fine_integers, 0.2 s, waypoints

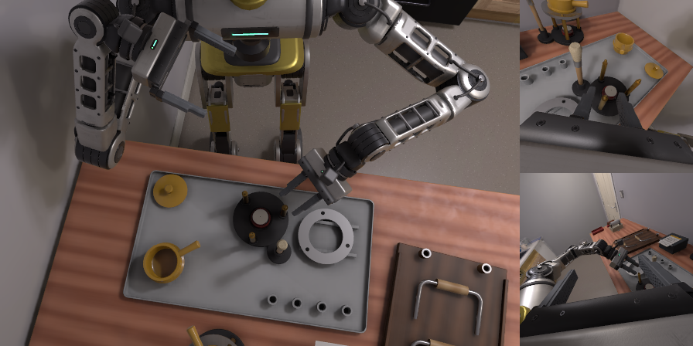R 277 -61 391, 38 88 -29, 90 -42 -11, 110. L 435 80 140, 41 -68 -61, -86 -51 0, 40. Base. Camera 618 10 979, -29 0 -96, 3 100 -1
27727,-6088,39050,-17937,-10440,-12334,11000,43481,7982,14031,21530,-12284,10695,3966,0,0,0

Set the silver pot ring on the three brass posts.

27726,-6084,39026,-17936,-10439,-12338,11000,43830,10502,13595,22387,-11506,10834,3966,0,-1,0
